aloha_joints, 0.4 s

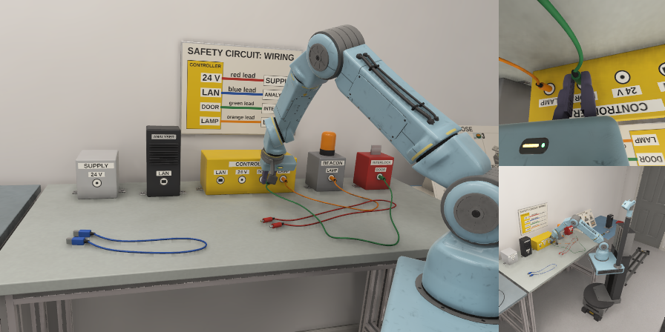R joints 16 48 -22 92 18 21 -3, 605 -342 882, 29 -33 -90, 76 65 1, 11. Torso joints 509. Base. Camera 162 744 1230, 41 -88 -25, -90 -43 6
[0.280, 0.842, -0.376, 1.611, 0.308, 0.361, -0.057, 0.16, 0.509, 0.000, 0.000, 0.000]

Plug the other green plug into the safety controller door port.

[0.287, 0.874, -0.383, 1.557, 0.299, 0.384, -0.058, 0.00, 0.509, 0.000, 0.000, 0.000]
